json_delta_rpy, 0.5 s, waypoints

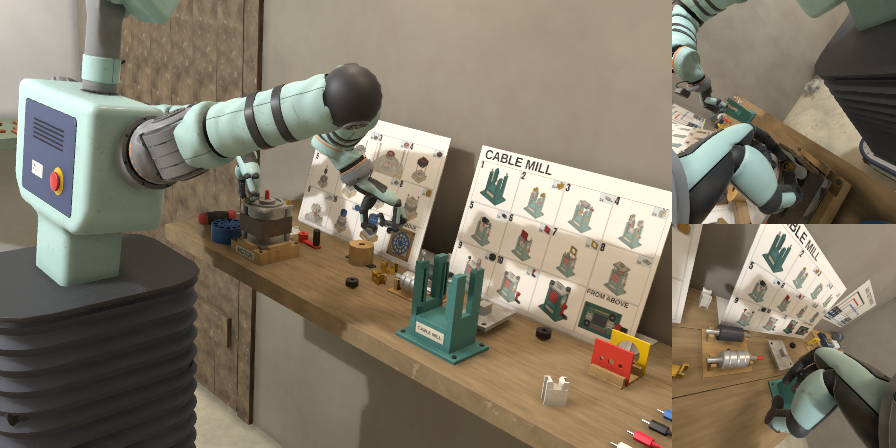R 432 -343 153, 0 0 -100, 60 -80 0, 9, tips 14 24 91, 14 55 92, 5 36 62. L 389 41 122, 0 0 -100, 23 97 0, 9, tips 15 -24 90, 15 -55 92, 5 -36 62. Base. Camera -532 -1280 612, 64 70 -32, 75 -66 6

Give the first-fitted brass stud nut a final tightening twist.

{"right": {"position": {"x": 0.1, "y": -0.2, "z": -0.3}, "thumb": {"thumb_x": -0.5, "thumb_y": -0.3, "thumb_z": 0.0}, "index": {"index_x": 0.3, "index_y": 0.4, "index_z": -0.3}, "middle": {"middle_x": 0.0, "middle_y": 0.1, "middle_z": 0.2}}, "left": {"position": {"x": 0.3, "y": 0.0, "z": -0.3}, "rotation": {"roll": 0.0, "pitch": 0.0, "yaw": -0.2}, "grip": 0.02, "thumb": {"thumb_x": 0.0, "thumb_y": -4.0, "thumb_z": 0.0}, "index": {"index_x": 1.1, "index_y": 7.0, "index_z": 0.1}, "middle": {"middle_x": 0.0, "middle_y": -0.3, "middle_z": -0.7}}}
